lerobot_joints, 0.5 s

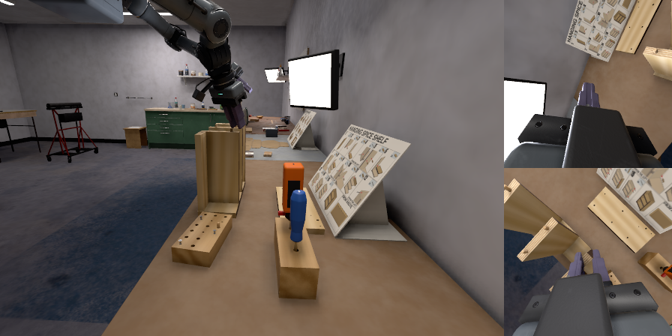R joints 48 47 -73 99 -48 -25 74, 494 -155 1146, 30 33 -89, 73 -68 -1, 20. L joints 49 62 -82 114 -6 -33 8, 549 194 1254, 74 -34 -58, -64 -12 -76, 0. Torso joints 780. Base. Camera 480 -922 1227, 8 96 -28, 100 -8 2
{"right_j1.pos": 47.7, "right_j2.pos": 46.9, "right_j3.pos": -73.2, "right_j4.pos": 99.2, "right_j5.pos": -48.5, "right_j6.pos": -25.0, "right_j7.pos": 74.0, "right_grip.pos": 21, "left_j1.pos": 49.5, "left_j2.pos": 61.7, "left_j3.pos": -82.3, "left_j4.pos": 114.2, "left_j5.pos": -5.9, "left_j6.pos": -32.7, "left_j7.pos": 8.3, "left_grip.pos": 0, "t1.pos": 779.5, "forward.pos": 0.0, "left.pos": 0.0, "turn_left.pos": 0.0}

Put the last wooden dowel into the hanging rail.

{"right_j1.pos": 37.8, "right_j2.pos": 62.9, "right_j3.pos": -69.1, "right_j4.pos": 111.0, "right_j5.pos": -33.2, "right_j6.pos": -29.7, "right_j7.pos": 80.4, "right_grip.pos": 21, "left_j1.pos": 49.5, "left_j2.pos": 61.7, "left_j3.pos": -82.3, "left_j4.pos": 114.2, "left_j5.pos": -5.9, "left_j6.pos": -32.7, "left_j7.pos": 8.3, "left_grip.pos": 0, "t1.pos": 779.9, "forward.pos": -0.1, "left.pos": 0.1, "turn_left.pos": 0.0}
